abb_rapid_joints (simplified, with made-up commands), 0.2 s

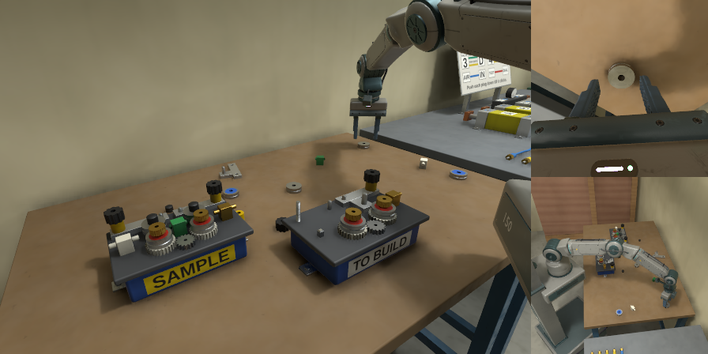R joints 51 74 -24 44 23 61 15, 418 -630 45, 0 -10 -100, 99 12 -1, 53. Torso joints 556. Base. Camera 345 397 359, 36 -83 -42, -92 -38 -5
MoveAbsJ [51.0,73.9,-24.3,43.8,23.4,60.8,14.9], v10, fine, tool0;
g_MoveTo 52.8;
Set_torso [556.1];
Set_base [0.0,0.0,0.0];

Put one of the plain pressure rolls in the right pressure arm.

MoveAbsJ [51.6,75.6,-23.8,42.0,23.6,60.4,14.6], v60, fine, tool0;
Set_base [0.1,0.0,0.0];
